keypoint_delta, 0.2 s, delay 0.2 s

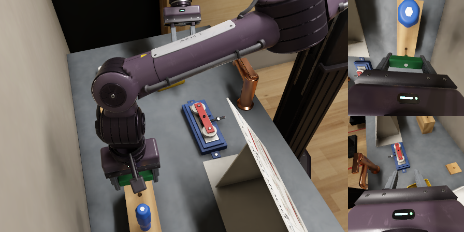R 21 604 756, 7 66 -75, -100 0 -10, 44. L -96 628 321, 0 100 0, -98 0 -22, 75. Base. Camera 774, -1 78 63, 100 2 0

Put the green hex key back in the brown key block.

R500500500 L500535500508499503488500499 B500500500
